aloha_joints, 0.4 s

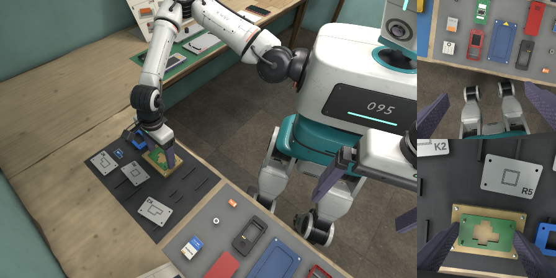R joints 28 115 -53 116 -79 61 -153, 271 -518 27, 0 0 -100, -35 -94 0, 91. L joints 121 9 -85 87 121 -100 82, 372 -17 286, 0 0 -100, 0 -100 0, 128. Torso joints 317. Base. Camera 618 -199 681, -57 -24 -78, -38 92 0
[2.115, 0.161, -1.491, 1.518, 2.106, -1.750, 1.429, 1.00, 0.482, 2.009, -0.922, 2.033, -1.373, 1.059, -2.670, 0.71, 0.317, 0.000, 0.000, 0.000]

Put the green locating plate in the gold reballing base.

[2.115, 0.161, -1.491, 1.518, 2.106, -1.750, 1.428, 1.00, 0.483, 2.009, -0.922, 2.033, -1.373, 1.059, -2.679, 0.80, 0.317, 0.000, 0.000, 0.000]
